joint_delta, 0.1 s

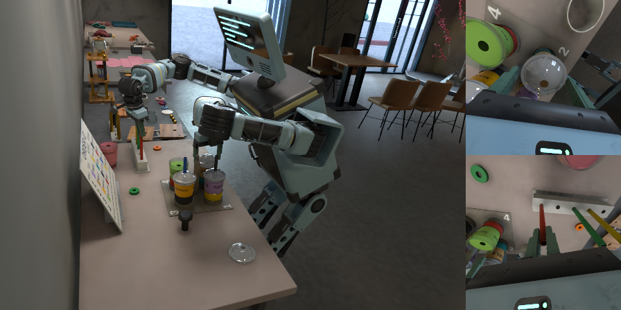R joints 134 35 -111 83 -69 92 25, 540 -242 180, -19 -6 -98, 33 -94 0, 12. L joints 130 3 -101 117 99 -75 32, 304 -50 133, -1 0 -100, -98 -18 1, 94. Torso joints 410. Base. Camera 715 1095 784, -37 -81 -46, -93 37 10

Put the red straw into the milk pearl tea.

R500500500500500500500497 L502501503500503498499500 B500500500
